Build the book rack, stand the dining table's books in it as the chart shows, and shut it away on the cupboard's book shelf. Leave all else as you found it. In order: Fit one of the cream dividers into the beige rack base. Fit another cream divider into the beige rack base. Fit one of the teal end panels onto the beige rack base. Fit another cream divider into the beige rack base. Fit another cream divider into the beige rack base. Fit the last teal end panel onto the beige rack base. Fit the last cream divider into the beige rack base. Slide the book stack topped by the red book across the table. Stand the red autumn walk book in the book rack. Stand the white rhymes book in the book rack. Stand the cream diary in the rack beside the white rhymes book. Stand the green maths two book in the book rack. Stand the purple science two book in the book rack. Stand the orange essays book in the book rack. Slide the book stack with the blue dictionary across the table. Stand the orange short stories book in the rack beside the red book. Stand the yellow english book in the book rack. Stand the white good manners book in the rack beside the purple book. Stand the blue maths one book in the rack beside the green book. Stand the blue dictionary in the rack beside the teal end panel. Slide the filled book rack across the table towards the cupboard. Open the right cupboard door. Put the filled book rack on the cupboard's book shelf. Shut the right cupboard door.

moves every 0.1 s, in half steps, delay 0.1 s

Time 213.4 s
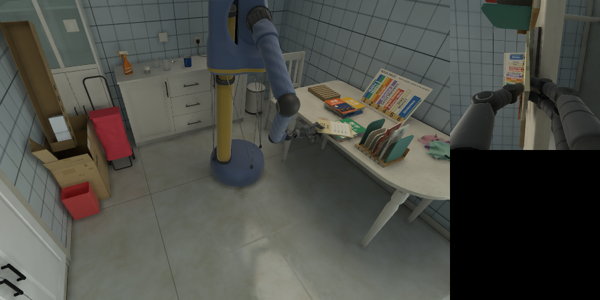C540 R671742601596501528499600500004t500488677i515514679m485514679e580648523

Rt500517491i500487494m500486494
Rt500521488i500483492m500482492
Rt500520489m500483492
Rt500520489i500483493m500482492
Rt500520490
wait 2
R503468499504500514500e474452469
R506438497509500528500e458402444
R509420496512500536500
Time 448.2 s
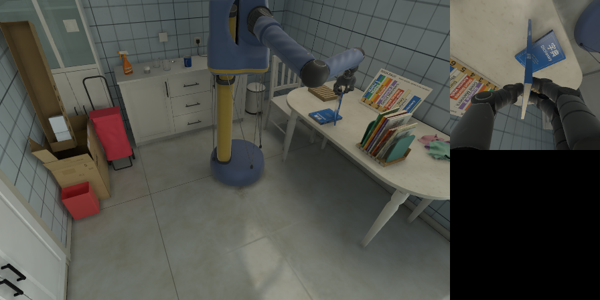C540 R698682627526583549406509534003t500488676i515514677m485513678e596602512

R423490466512534502500
R434492463512536502500
R441494453512534502500
R451496433511530501500
R461498414509526500500
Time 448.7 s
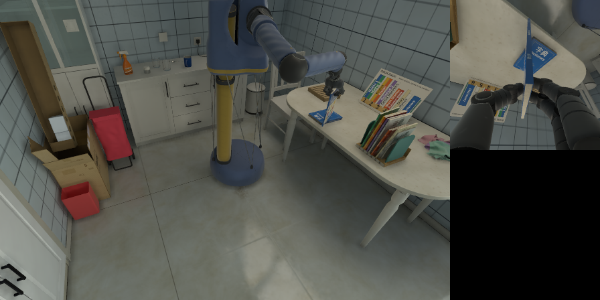C540 R681681616539579547422501562003t500488676i515514677m485513678e569593504

R476502399505524498500
R488504395506522497500
R493506395506522497500
R494504393505522496500
R493504395504522497500
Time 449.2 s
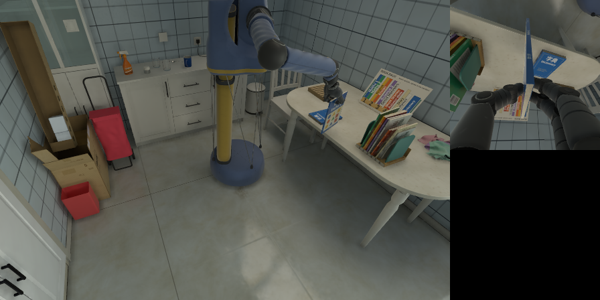C540 R676682590549576542437497578003t500488676i515514677m485514678e545578503

R493504395504522497500e449468508
R493504395505522496500
R493502398505520496500
R493502411504518497500
R494502430502516497500
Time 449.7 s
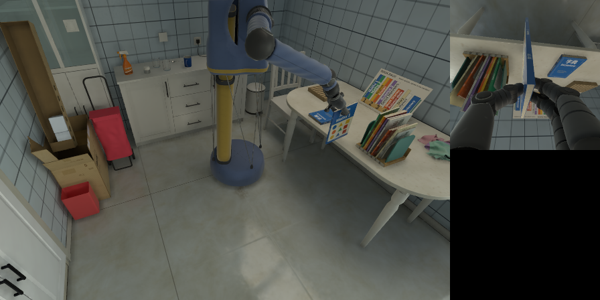C540 R675684562558574535453495588003t500488676i515514677m485514678e532569505

R496500450502512497500
R498498467501508498500
R498496483
R497496494
hold
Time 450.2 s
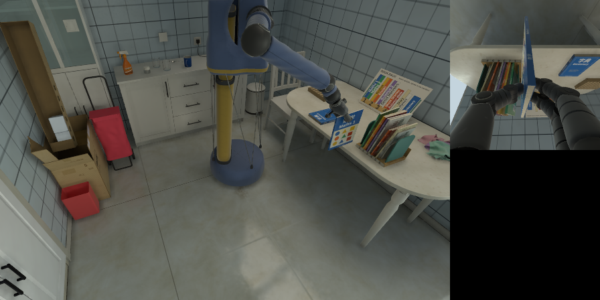C540 R675685549561573530462494592003t500488676i515514677m485514678e529566505

R497494501
R499494502501502498500
hold
hold
hold
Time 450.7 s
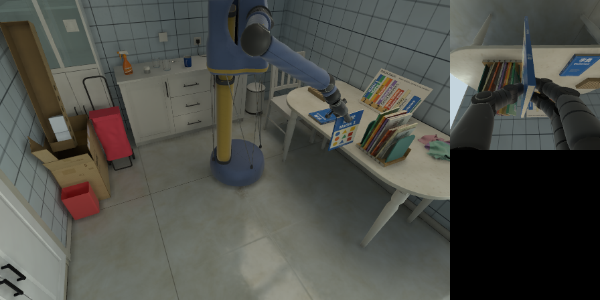C540 R675685548562573530462494592003t500488676i515514677m485514678e528566505

R500494500
R515492490497498501500
R532490479496496503500
R540488474495494504500
R535490478497496505500
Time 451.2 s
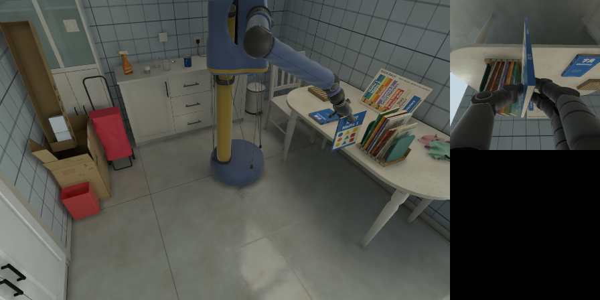C540 R679685545560574530461495592003t500488676i515514677m485514678e531567505

R521490487t500519491i500484493m500482492
R510492494
R500494500498500499500
hold
hold
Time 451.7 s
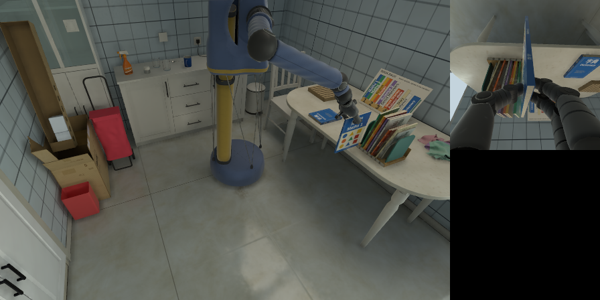C540 R684684542558576530459495591003t500488676i515514677m485514678e535570504

hold
R518494508
R535494515502498501500
R546494519503498502500
R543494517
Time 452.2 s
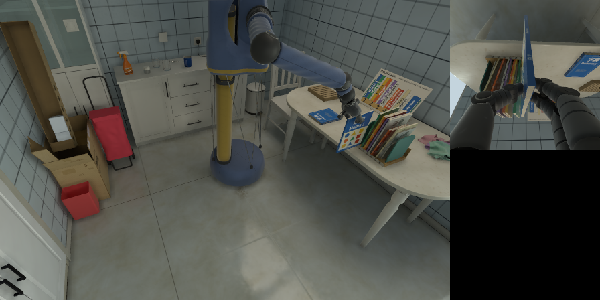C540 R688684544557576530459495591003t500488676i515514677m485514678e539573504

R527494513498504499500
R512492507497508498500
R509492508498506495500
R516494512501502494500
R523496513502500492500
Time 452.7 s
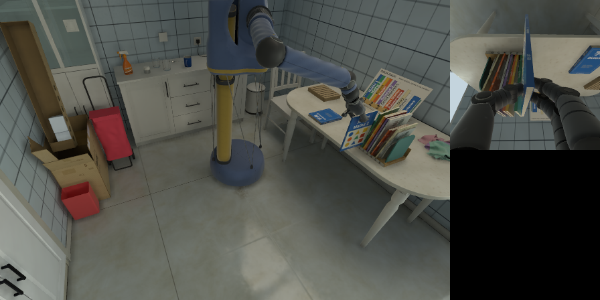C540 R696684546559576528462495592003t500488676i515513677m485513678e544577503

R522496510
R512496507500500496500
R504494505500500496500
hold
hold
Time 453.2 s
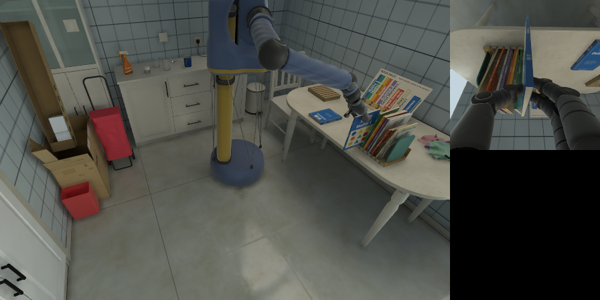C540 R700684548561573529461495592003t500488676i515513677m485513678e547579503

R498494503
hold
hold
hold
R519482511502498497500
R539470520502496497500
